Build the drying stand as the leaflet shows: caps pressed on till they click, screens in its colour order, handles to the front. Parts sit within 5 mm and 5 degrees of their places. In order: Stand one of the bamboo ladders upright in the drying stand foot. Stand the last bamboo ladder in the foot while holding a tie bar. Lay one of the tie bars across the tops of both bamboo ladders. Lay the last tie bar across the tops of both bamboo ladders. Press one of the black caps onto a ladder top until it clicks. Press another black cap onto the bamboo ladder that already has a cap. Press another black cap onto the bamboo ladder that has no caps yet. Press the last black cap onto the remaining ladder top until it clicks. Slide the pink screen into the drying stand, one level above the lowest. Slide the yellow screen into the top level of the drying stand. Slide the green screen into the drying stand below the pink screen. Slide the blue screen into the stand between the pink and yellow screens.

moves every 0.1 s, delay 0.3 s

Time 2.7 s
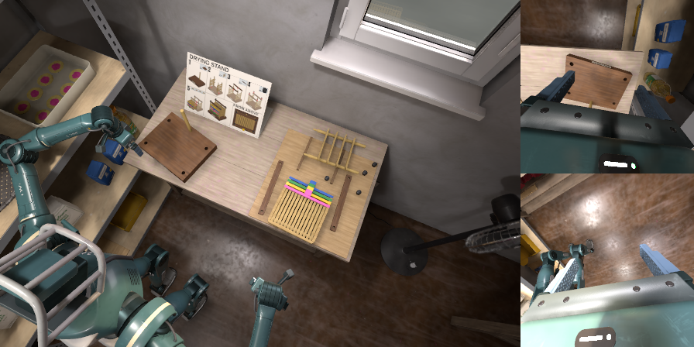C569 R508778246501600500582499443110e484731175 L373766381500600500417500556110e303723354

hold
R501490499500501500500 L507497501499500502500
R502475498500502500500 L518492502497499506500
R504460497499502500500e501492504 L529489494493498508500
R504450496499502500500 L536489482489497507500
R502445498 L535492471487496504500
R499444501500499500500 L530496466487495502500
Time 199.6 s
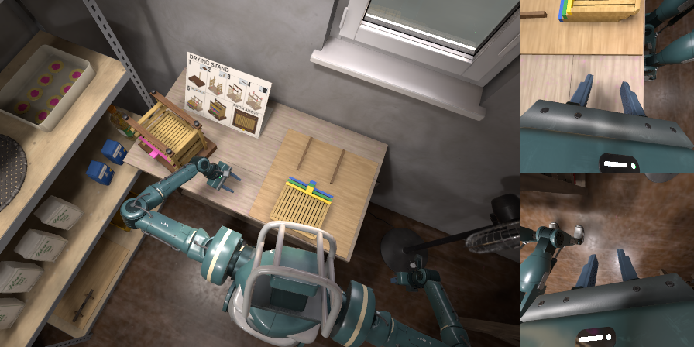C569 R650844257490599497599510489036e644745199 L479814357557581483443524421049e399745314

L539500506503520504500e537495543
L539500505503519504500
L539498505503519505500
L539498504503519505500
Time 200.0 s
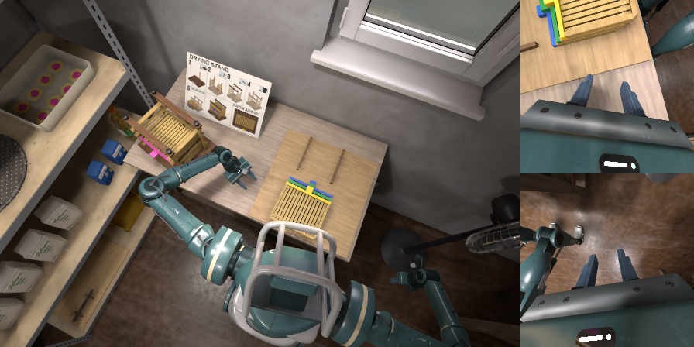C569 R650844257490599497599510489036e644745199 L495814360546584472422522441049e413745332

L540497504503519504500
L541497504503520504500e551494525
L540496503503520504500
L540494503503519504500
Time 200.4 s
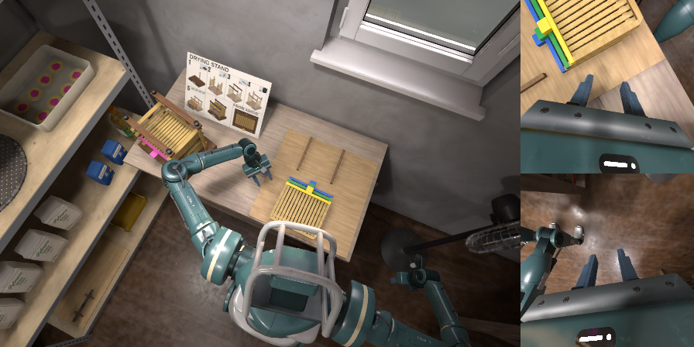C569 R650844257490599497599510489036e644745200 L509814361533588465409519463049e426744342

L541493503504519504500
L542493502504519505500
L542492501503519505500
L543490501503519504500e561496500
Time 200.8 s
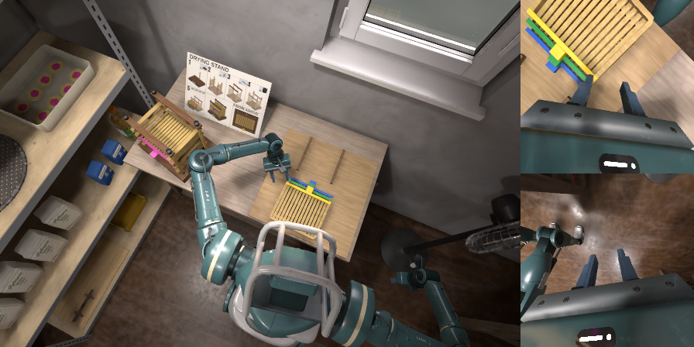C569 R650844257490599497599510489036e644746199 L526811363517591462401514491049e448742352

L544489501503520504500e563496494
L544489500503520504500e564496488
L542496496503519504500
L538503494503517504500
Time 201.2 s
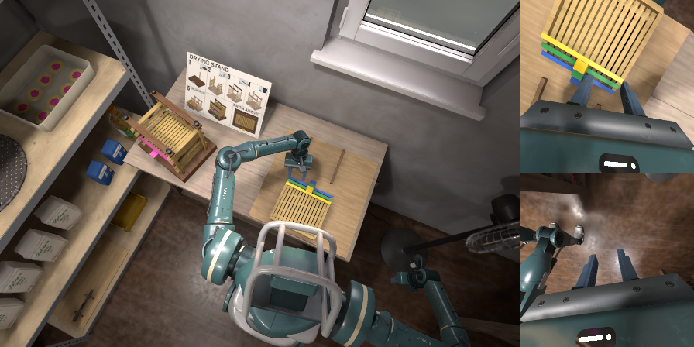C569 R650844257490599497599510489036e644745199 L544808363500593463402507519049e473741354

L522515491502511503500
L507521492
L498517495
L498509498
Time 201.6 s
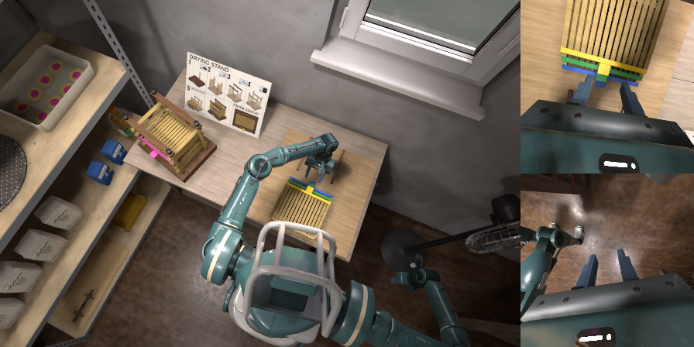C569 R650844257490599497599510489036e644746199 L561808361485594469411500545049e502743347

hold
hold
hold
L498510497501500499500
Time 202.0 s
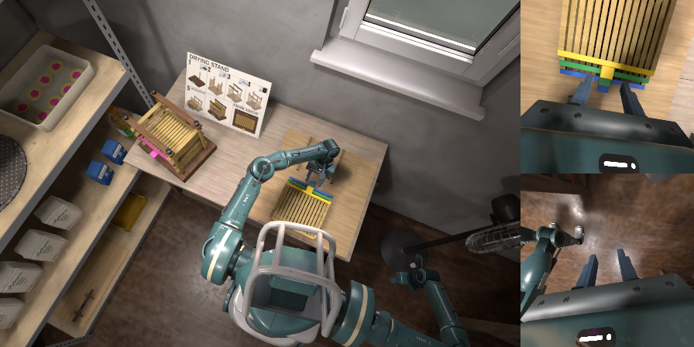C569 R650844257490599497599510489036e644746199 L560813359485594469411500545049e501745347

L497520494
L495526492e496510502
L495525493e497509501
L496523493e496507500
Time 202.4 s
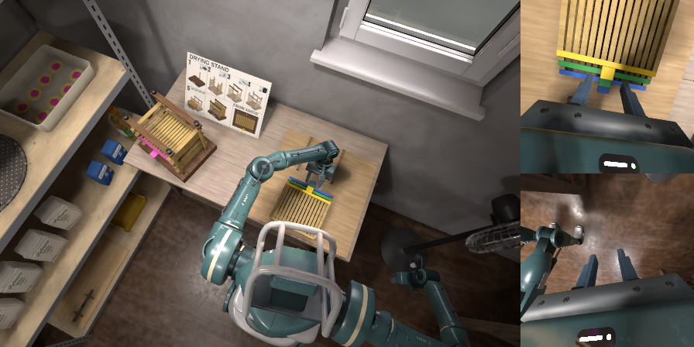C569 R650844257490599497599510489036e644746199 L560817358485594470411500545049e500747347

L497519494e498508500
L499511497
L499505499
L500502500
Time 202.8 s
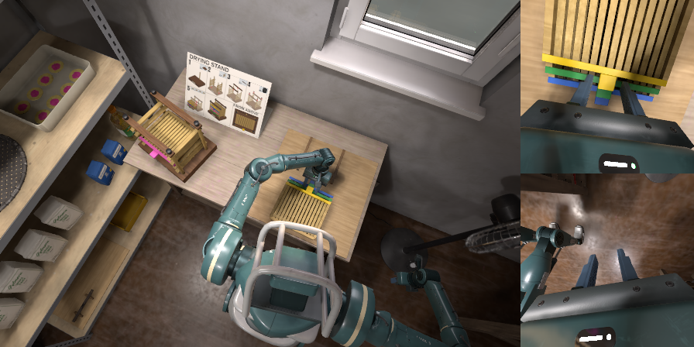C569 R650844257490599497599510489036e644745199 L558825355485594470411500545049e499750348

L500502500501500500460
L500502500500500500460
L499502499500500500460
L499501499500500500464
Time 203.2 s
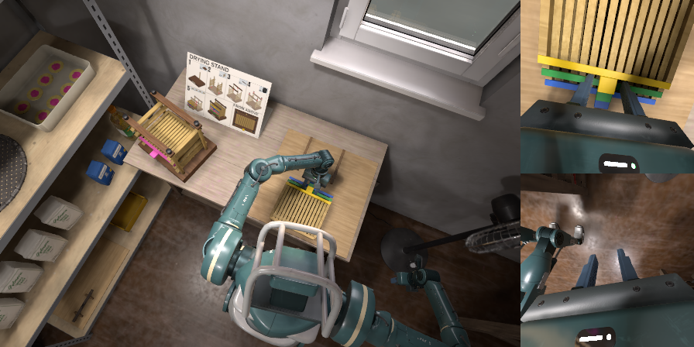C569 R650844257490599497599510489036e644745199 L558827355486595471411500545045e499751348

hold
hold
hold
hold
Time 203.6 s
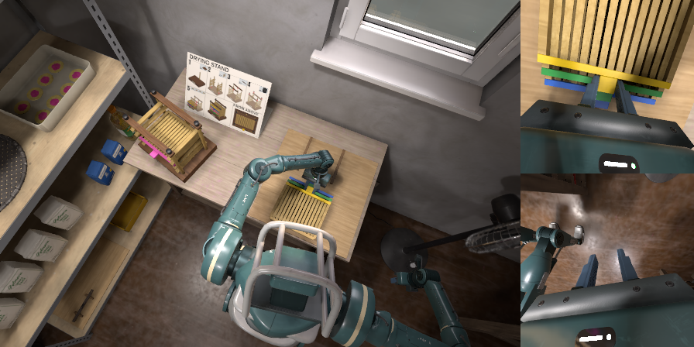C569 R650844257490599497599510489036e644745199 L558827355486595471411500545029e498751348

L499485499
L495469499499498500500
L482460500498494500500
L467464500497489499500
L454477500496485499500e441481513
L447489500495483499500e437488509
L444496498495482499500e435494504
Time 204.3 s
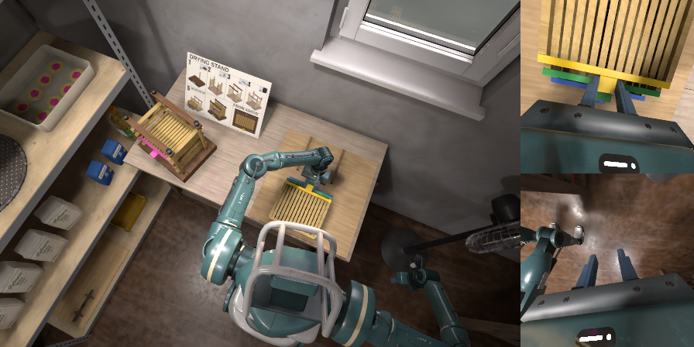C569 R650844257490599497599510489036e644745199 L553816355488594470408501540029e487743352

Re500501499 L444496497496482499500e432496499
L443497496496481500500e435498492
L443497495495481500500e436499486
L444495494496481500500e437498480
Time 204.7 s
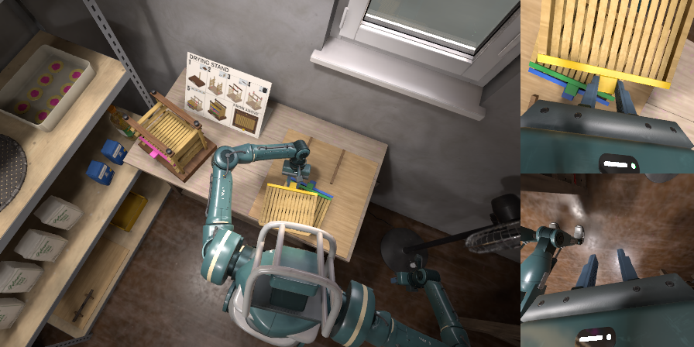C569 R650844257490599497599510489036e644745199 L532811355499593463401505516029e459739354

L445496493496482500500e440501475
L445496491496481501500e443502470
L446496491496481501500
L445496489497481501500
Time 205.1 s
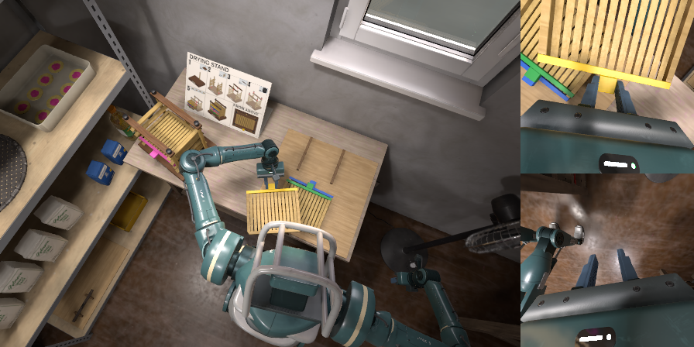C569 R650844257490599497599510489036e644746199 L508810353510591460401506488029e432739346

L445496488497481501500
L446495487497481502500
L447495485497481502500
L446495484497480502500
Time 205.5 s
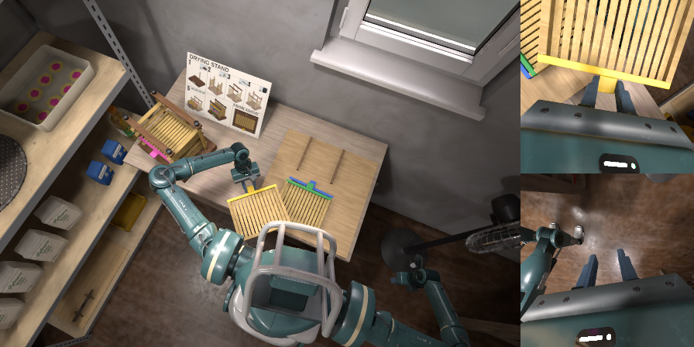C569 R650844257490599497599510489036e644745199 L485808348521589460408504462029e410741328

L447496483497480502500e472517438
L447496482497481503500e478519437
L448495480497481504500e485518439
L448495479498481504500e491515439
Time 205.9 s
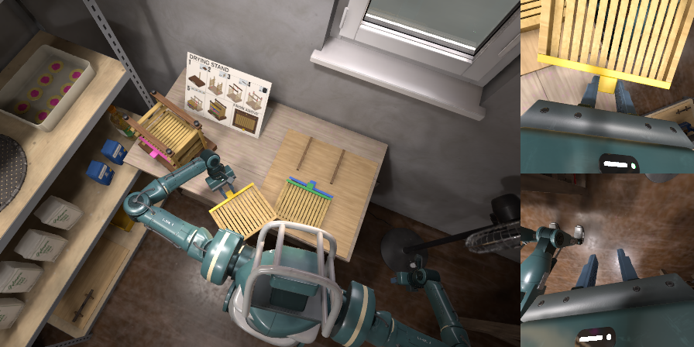C569 R650844257490599497599510489036e644745199 L463806342529589464422500437029e395747304

L449495477498481504500e496511441
L449495476498481504500e501508446
L449495476497481504500e503499451
L450495477497481504500e504487456
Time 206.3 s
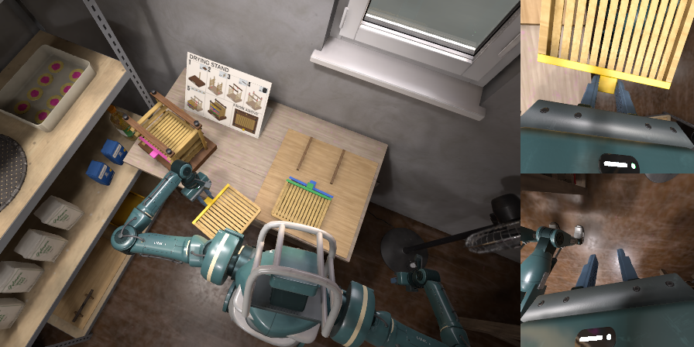C569 R650844257490599497599510489036e644746199 L441804333534589471443495418029e391753278

L451494479498481504500e505478462
L451493482499480505500e506479469
L451492484499480504500e506478475
L453491488499481503500e506480481
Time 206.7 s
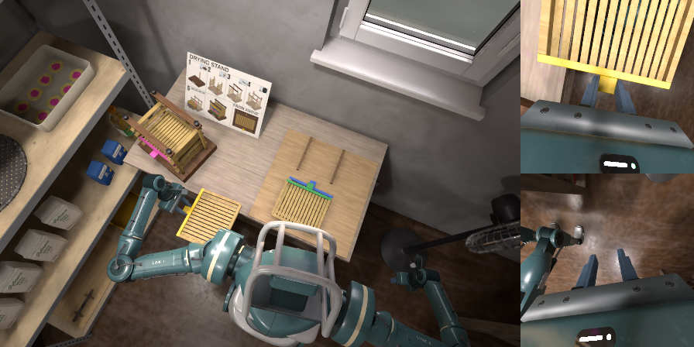C569 R650844257490599497599510489036e644746199 L420802323536590478468490406029e392750259

L453490491499481503500
L454489495499480503500
L454488498500480504500
L455487501501481503500
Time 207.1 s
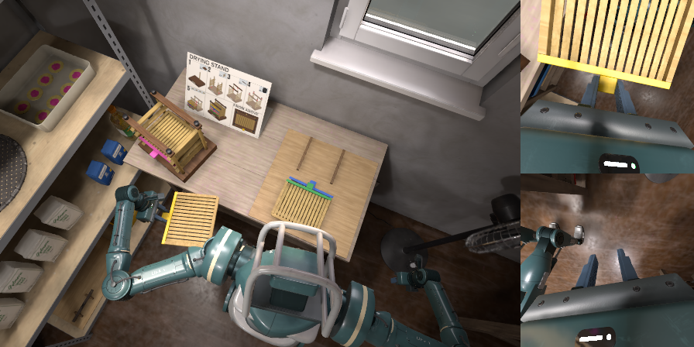C569 R650843257490599497599510489036e643746199 L403799318537592486493488401029e394743251

L456486505501481503500
L457485510501480503500e496499512
L459483514502480503500
L460481519503481502500
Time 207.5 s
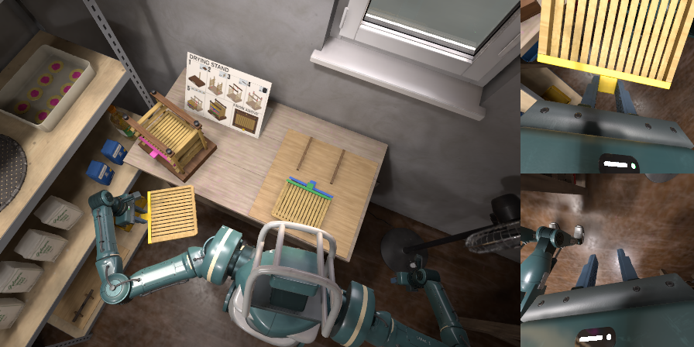C569 R650844257490599497599510489036e644746199 L383794316535594496522488403029e395740250

L461480523503481502500
L462479529504481502500
L463478534505481502500
L466479540505481502500
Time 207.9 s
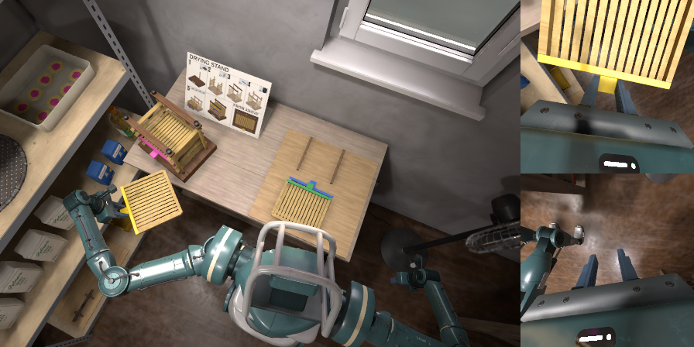C569 R650844257490599497599510489036e643746199 L366787321531595508549492413029e393739256

L472482543505483502500
L487494538503489501500
L501506528502495501500
L506509516
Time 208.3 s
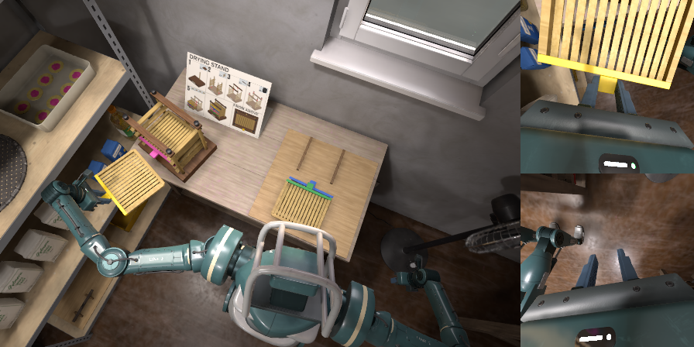C569 R650844257490599497599510489036e643746199 L349778337524594523573498432029e391736276

L504504507
L502501503
hold
hold
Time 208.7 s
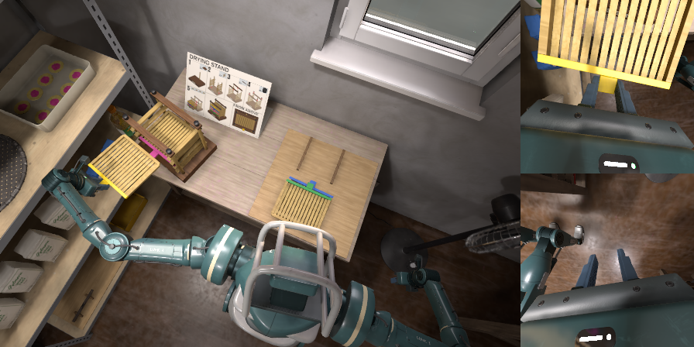C569 R650844257490599497599510489036e643746199 L348779346521594527578500438029e391737280

hold
L506502507502499498500
L512505514503498497500
L515504519
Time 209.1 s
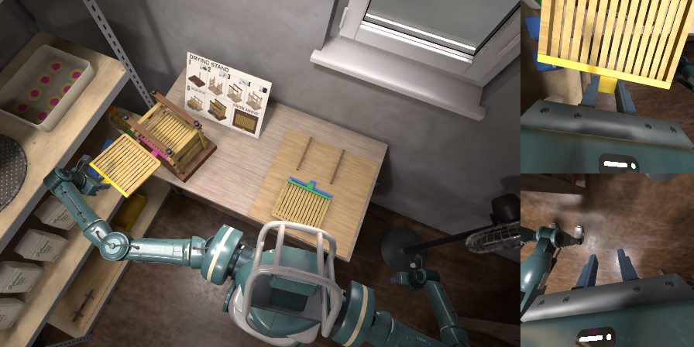C569 R650844257490599497599510489036e643746199 L348779347521594527578501437029e391737280

L516502520501500499500
L519500523
L522500526
L525500531
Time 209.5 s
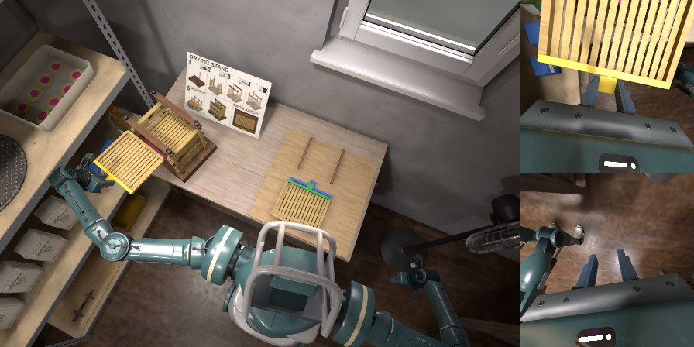C569 R650844257490599497599510489036e643746199 L352781352522593529579500439029e390738280

L527501534
L528501536
L529500536
L528500535
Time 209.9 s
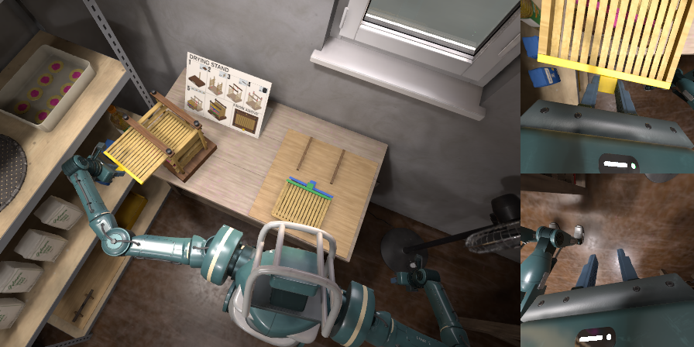C569 R650844257490599497599510489036e643746199 L362781364523593529579500439029e391738287

L526500533
L522501528
L518501522
L514502517
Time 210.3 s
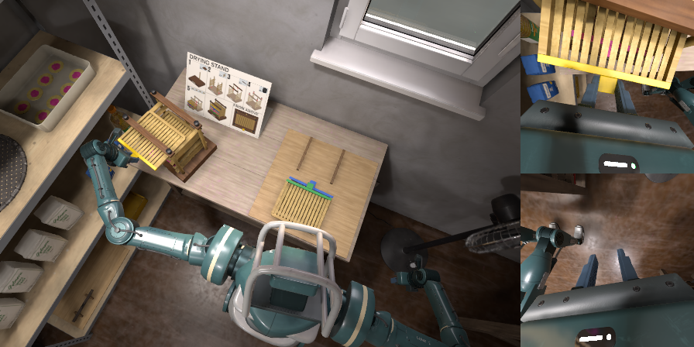C569 R650844257490599497599510489036e643746199 L374782379523593529579500439029e393740296

L511502513
L507501509
L503500505
hold
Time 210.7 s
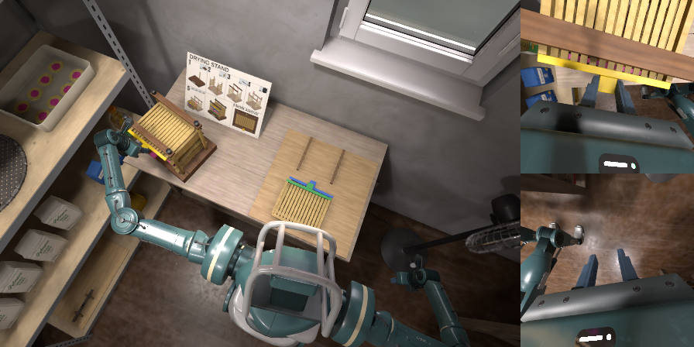C569 R650844257490599497599510489036e643746199 L381782387523593529579500439029e394741301

hold
hold
L501501500500500500516
hold
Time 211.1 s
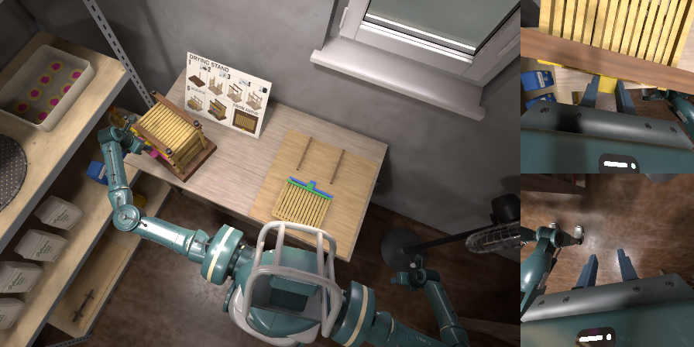C569 R650844257490599497599510489036e643746199 L382782390523593529579500439029e395741303

hold
hold
hold
hold
hold
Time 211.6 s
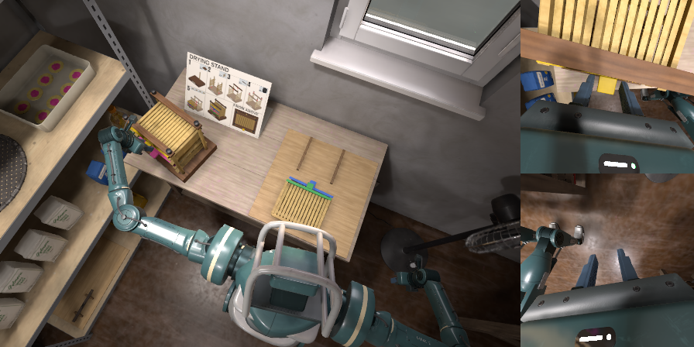C569 R650844257490599497599510489036e643746199 L383783390523593529579500439045e395741303

L490498487
L483496472500501500500
L489496457499506501500
L506499451497512501500e491495458
L522501450496516501500
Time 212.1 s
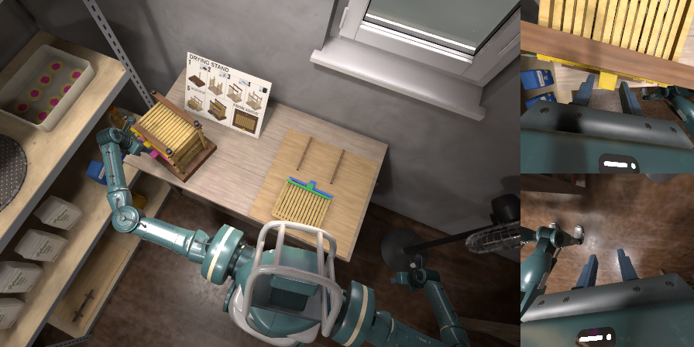C569 R650844257490599497599510489036e643746199 L380782387523593529579500439045e394741302

L532502453496518501504
L538503458496520501500
L540503465497520501500
L542502471497520500500
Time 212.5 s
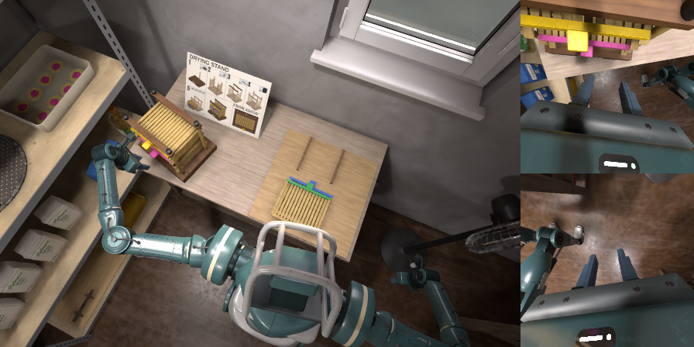C569 R650844257490599497599510489036e644746199 L386782365526594521565499424048e391737281

L544501475497520500500
L545501481498520500500
L546501486498520500500e500502503
L548501491498520499500e499505510
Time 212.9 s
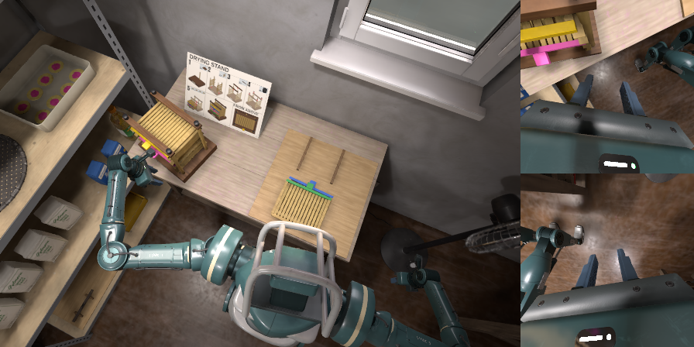C569 R650844257490599497599510489036e644746199 L401783353528595510544497410049e391736273

L549501496499520498500e499505518
L550501501499521498500e499504525
L550502505499520498500e501504534
L552501510500520498500e503507541
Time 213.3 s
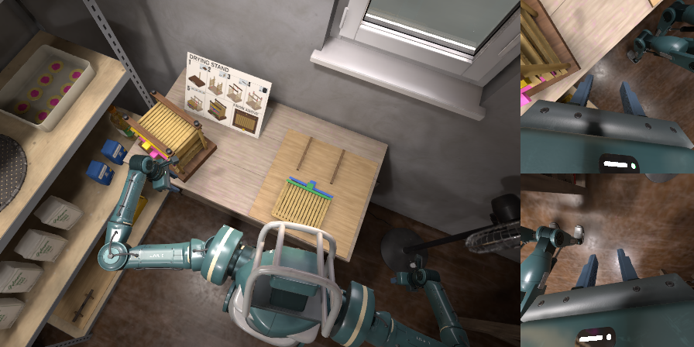C569 R650843257490599497599510489036e643746199 L422783348530595499513495401049e390737275

L552501513500520498500
L552501514500520498500
L551502514500519498500
L549503513500519498500
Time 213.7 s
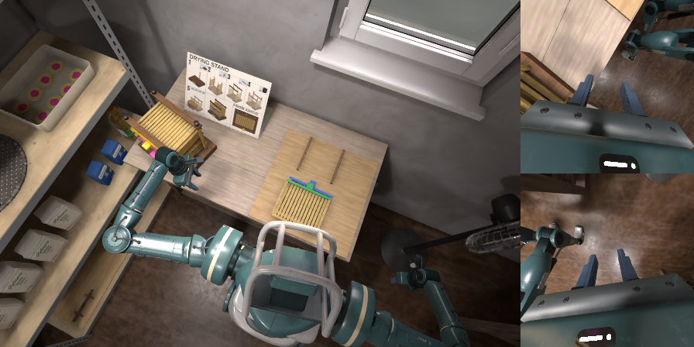C569 R650844257490599497599510489036e644746199 L444784351530595489484494401049e392739291

L549504511500520498500
L549504510501520498500
L548505509501520498500
L547506508501520498500
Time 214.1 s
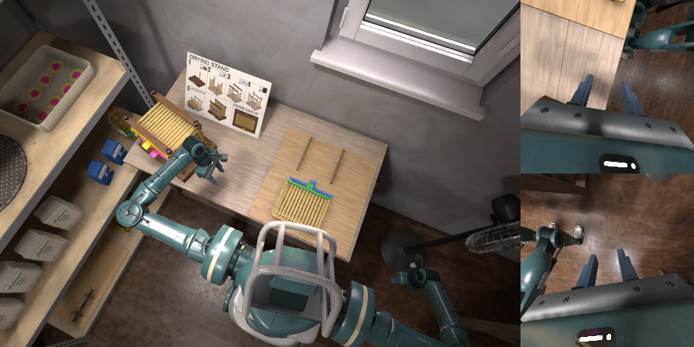C569 R650844257490599497599510489036e644746199 L465785357528594480457494410049e399743312

L545506508501519499500
L544507507501519499500e535506536
L544507506501519499500
L544507506501520499500
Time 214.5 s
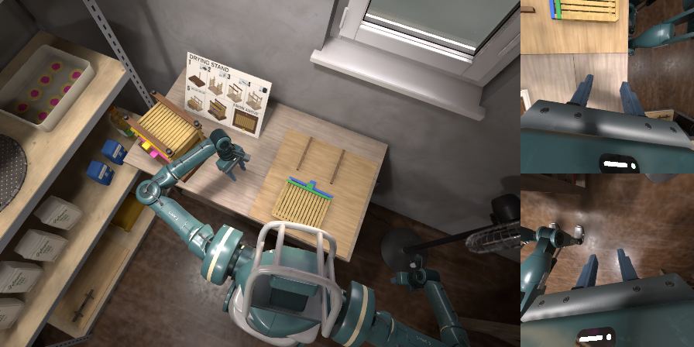C569 R650844257490599497599510489036e644746199 L484787360523594474433496426049e412748330

L543508505501520499500
L543509504501520499500
L543508504501519499500
L543508504501519499500
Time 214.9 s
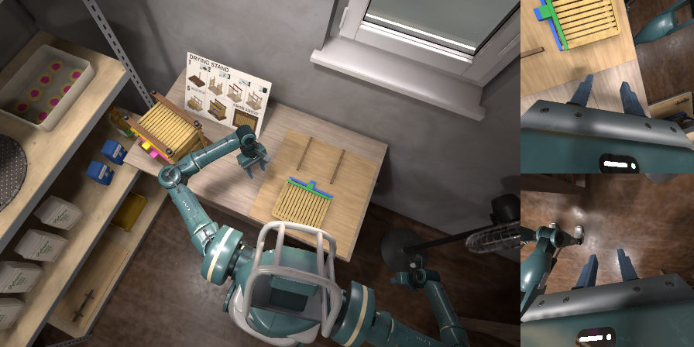C569 R650844257490599497599510489036e643746199 L500790362517594470416497445049e424749341

L542509504501520499500
L541509503501520499500
L541509503501519499500
L542510503501519499500
